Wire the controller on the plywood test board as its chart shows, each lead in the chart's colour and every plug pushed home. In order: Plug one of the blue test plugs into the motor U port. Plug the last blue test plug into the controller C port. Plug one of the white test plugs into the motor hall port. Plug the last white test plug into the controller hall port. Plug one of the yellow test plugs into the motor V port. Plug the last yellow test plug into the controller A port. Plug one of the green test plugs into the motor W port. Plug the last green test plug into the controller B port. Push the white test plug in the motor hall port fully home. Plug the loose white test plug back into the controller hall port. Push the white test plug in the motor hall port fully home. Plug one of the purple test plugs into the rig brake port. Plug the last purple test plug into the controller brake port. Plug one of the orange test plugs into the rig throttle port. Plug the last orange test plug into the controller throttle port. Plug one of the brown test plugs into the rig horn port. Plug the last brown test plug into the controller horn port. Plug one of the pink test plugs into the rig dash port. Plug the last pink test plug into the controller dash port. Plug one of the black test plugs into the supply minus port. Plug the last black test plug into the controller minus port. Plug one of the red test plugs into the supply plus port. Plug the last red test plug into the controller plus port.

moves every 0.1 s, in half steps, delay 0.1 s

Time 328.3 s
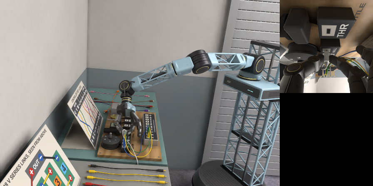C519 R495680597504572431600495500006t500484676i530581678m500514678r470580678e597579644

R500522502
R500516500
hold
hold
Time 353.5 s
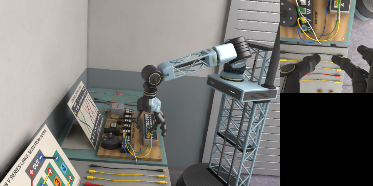C519 R521650550500600510600500501027t500473676i530590676m500524678r470590676e627549582

R481590490511504495500r500523486
R479594491511504495500i500510493r500510493
R481586490509502496500i500506496r500507495
R486566495505502497500i500505496r500505496
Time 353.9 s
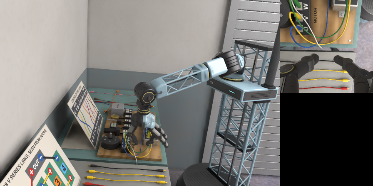C519 R518666548504598517600496498035t500470676i530620660m500529678r470620661e617566582

R489548499504502499500
R495524497i500501499
Rr500503497
hold
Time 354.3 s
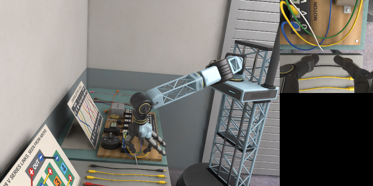C519 R516678548506598521600495497036t500469676i530625657m500529678r470622660e611577583

hold
hold
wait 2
R498498500
hold
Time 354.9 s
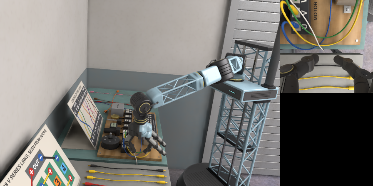C519 R516677547505598521600495497036t500469676i530625657m500529678r470622659e611577583

hold
hold
R498530500
R496558501
R497566503
